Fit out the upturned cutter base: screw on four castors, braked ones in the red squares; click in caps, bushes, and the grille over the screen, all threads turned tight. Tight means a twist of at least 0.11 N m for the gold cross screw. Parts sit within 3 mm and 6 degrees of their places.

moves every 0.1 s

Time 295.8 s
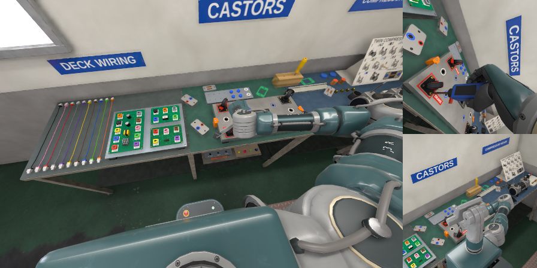C560 R544623349546584529466486593035t504521623i521568624m504573625r488577621l472589609e608561296 E490560

hold
hold
hold
hold
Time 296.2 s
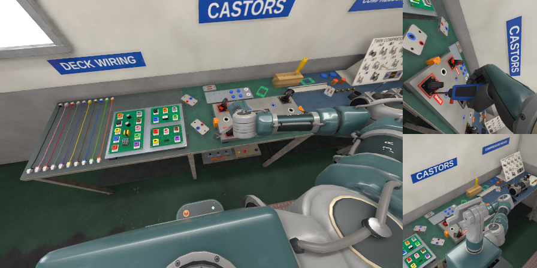C560 R544624349546583530465486593034t500519623i521565624m504572624r489578621l474589609e608561296 E490560

Rt518545483i499484495m500487497
R502509498498502501500
hold
hold
R502507497498501501500
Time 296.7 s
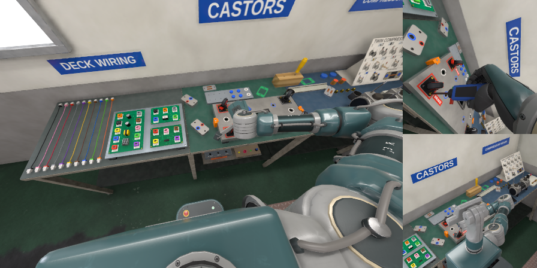C560 R544624349546583531464486592034t500519623i520566624m504572625r488578621l473589609e608561295 E490560

R502504497498500501500
R502501497498498501500i500483494m500487496
R502497497498497501500
R502495496499494501500
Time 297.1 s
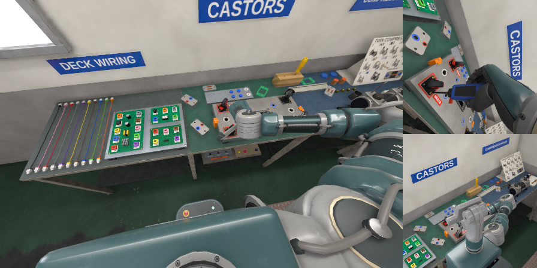C560 R544623348544584532458488590035t503519623i521567624m504572625r489577621l474588610e610560292 E490560

R501494496500492501500t515545483
R500494496500492500500
R499494497501493500500t511545483i499480494m500486496r499495499l499502499
R498494497501495500500
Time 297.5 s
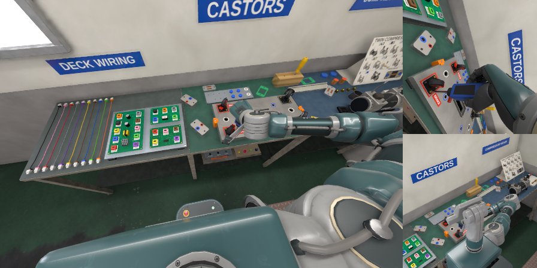C560 R545622347540584536448488585035t507520624i522569625m504572626r488576621l473586610e613558286 E490560

R498495498501495500500t508544482i498478492r500495499l500503499
R499498497500495500500t506543483
R501500498500495500500l499502500
R501499498500495500500
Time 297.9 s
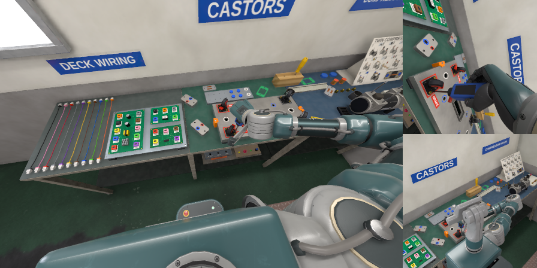C560 R545621347537584539442488581035t506521624i520569625m504573626r488576621l473588610e616557283 E490560

R500499498501495500500t506543483
R500498498501495500500
R500499497500495500500t505542483m501485495l500499500
R500498498500495500500
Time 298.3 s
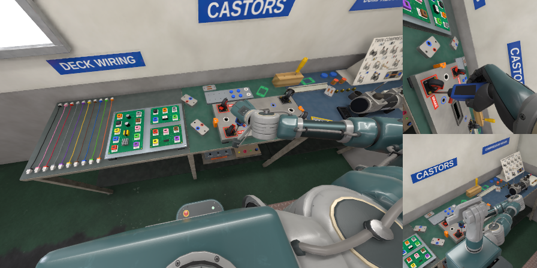C560 R545621347534584542437488576035t503521623i520569625m504573626r488577621l473587610e617556280 E490560

R500498498500495500500
R499498498500496500500
R499499498500497500500t507542484r501494499l500498500
hold
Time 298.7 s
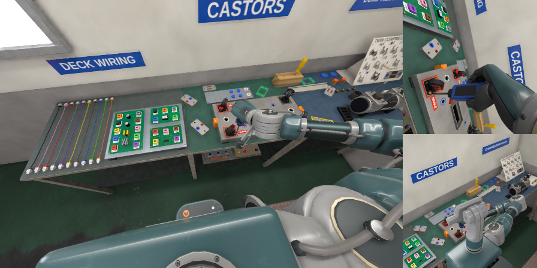C560 R545621347531584544433488573035t501521623i520568625m505573626r489578621l473586610e618556277 E490560

hold
hold
hold
R499495499
R499491499
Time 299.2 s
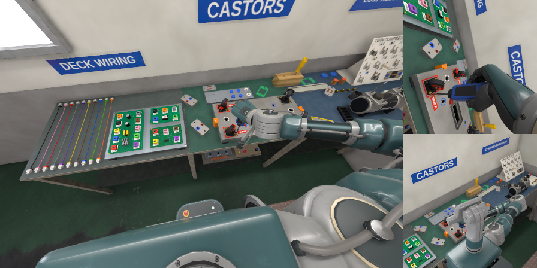C560 R545621347531584543433488573034t501521623i520568624m505573626r489578621l473586609e618555277 E490560

R499484499
R499478498
R500471499
R503468500
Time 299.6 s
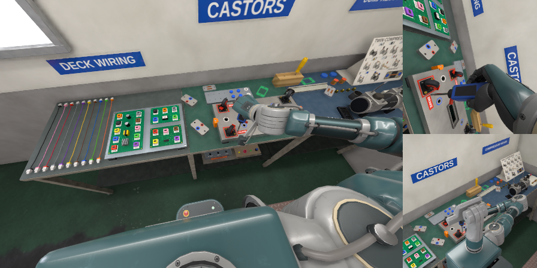C560 R545613347531584543433488573034t501521623i520568624m505573626r489578621l473586609e620554274 E490560

R510469502501501500500
R519475505501503500500
R531483509501505500500
R541491512501506499500
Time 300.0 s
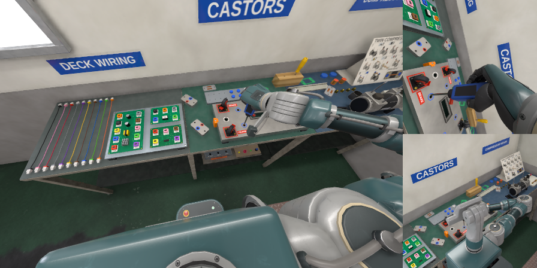C560 R551603349532584543435487574034t501521623i520568624m505573626r489578621l473586609e622551267 E490560

R548496514501506499500t507541485l500498500
R551498514501506500500
R552499515501507500500
R552500515501507500500
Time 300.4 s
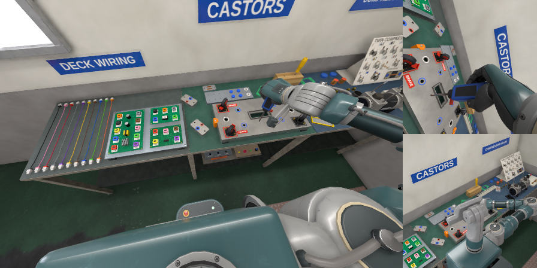C560 R574602356537584540442486581034t499521622i520567624m505573626r489578621l473585609e624550256 E490560

R551500515501507500500i500480493l499497501
R552500515501507499500
R552499515501507499500
R552500515501507499500
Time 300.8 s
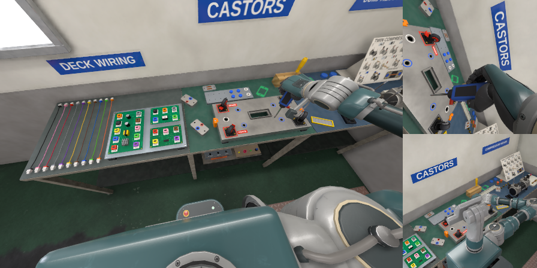C560 R593603362540584538449486585034t499521622i521567624m505572625r489578621l473585609e625548252 E490560

R552499514501507500500t509542484i499481493m500485494l500499500
R552499514501506500500
R552499515501506499500
R550499515501507499500
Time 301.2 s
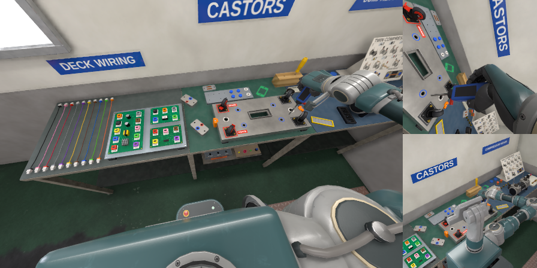C560 R618604369543584534458485590034t499521622i521567624m505572625r489578621l473585609e624548252 E490560

R545501513501506499500l499498501
R539504510501505499500
R528510507501504499500
R517515504501503500500
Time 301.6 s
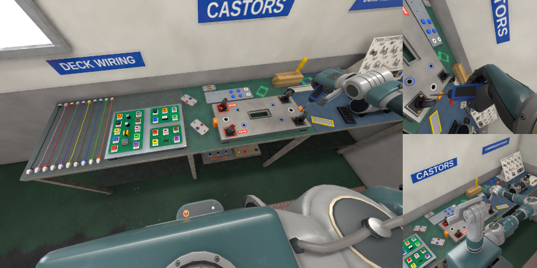C560 R634606374546583531465485592034t499521622i521567624m505572625r489578621l473586610e624549257 E490560

R507523501
R501526499
R498523499500500499500
R498519498
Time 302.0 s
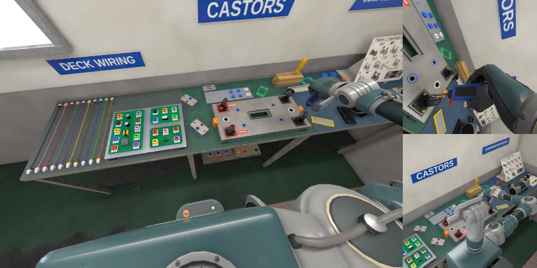C560 R637616375546583530466485593034t499520622i521567624m505572625r489578621l473586610e623550260 E490560

R498511498
R498506497
R498501498t510542485l499499500
hold
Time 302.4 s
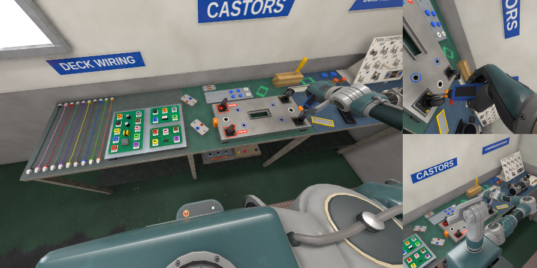C560 R637620375546583531466485593034t500520622i521567624m505572625r489578621l473586610e623551261 E490560

hold
Rl499498500
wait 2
R498499499501500501500l500497500
R499500499501500502500
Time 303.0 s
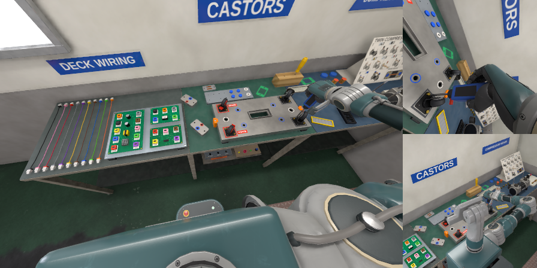C560 R637620375545583531467484593034t500520623i521567624m505572625r489578621l473584609e623551261 E490560

R499502499501500502500
R499503498
R498504498l499497501
R498506498
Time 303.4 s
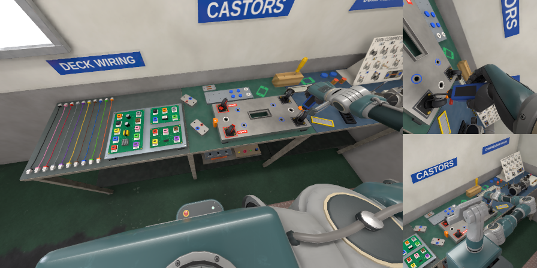C560 R637622375544584531467483593034t500520623i521567624m505572625r489578621l473583609e623551262 E490560

R497507498
R498509498l500498500
R499511498
R500511498
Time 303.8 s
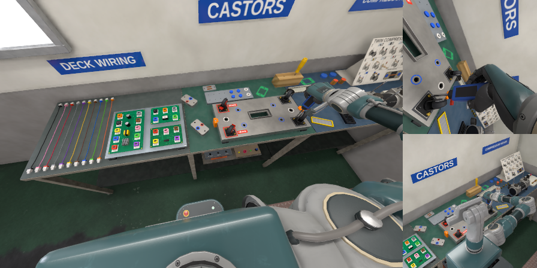C560 R637623377545583533466482592033t497521622i520566624m505572625r489578621l473585609e623551264 E490560

R500511497499500501500t513542485m500485495l499496501
hold
hold
R500511497
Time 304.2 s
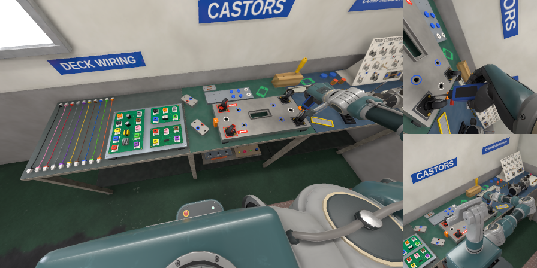C560 R637623377544583533466481592033t497520622i520566624m504572625r489578621l472584609e623552264 E490560

Rt515542485
R500511498
R500511498
R499512498
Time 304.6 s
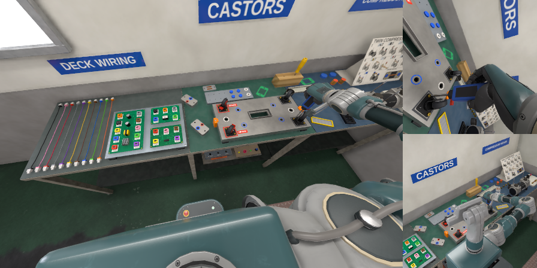C560 R637623377544583533466481592034t498520622i520566624m504572625r489578621l472584609e623552264 E490560

hold
Rt520544484i500483495m500487497r499495499
R500512498
hold
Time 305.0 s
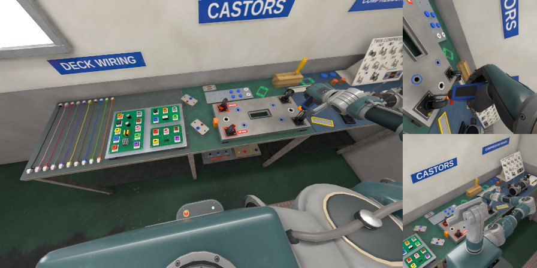C560 R637623377545583533466481592034t500521622i521567624m504573625r488578621l472584609e624552264 E490560

hold
R500513499
hold
hold
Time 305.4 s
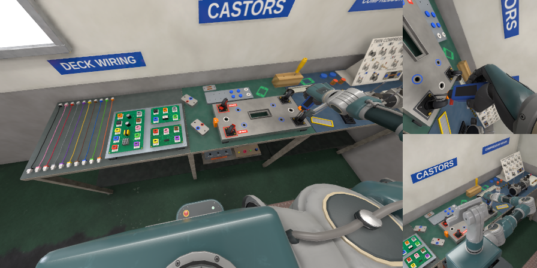C560 R637623377545583533466482592034t501521622i521567625m504573625r488578621l472584609e624552265 E490560

hold
hold
R500512499
hold
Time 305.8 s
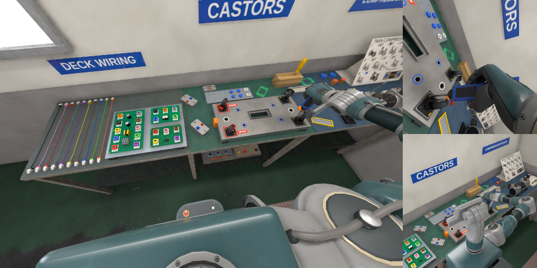C560 R637624377544583534465481592033t497520622i521565624m504572625r488579621l473585609e623552265 E490560

hold
hold
R501508499498502501500
R501505499498501501500
R501501498498500501500
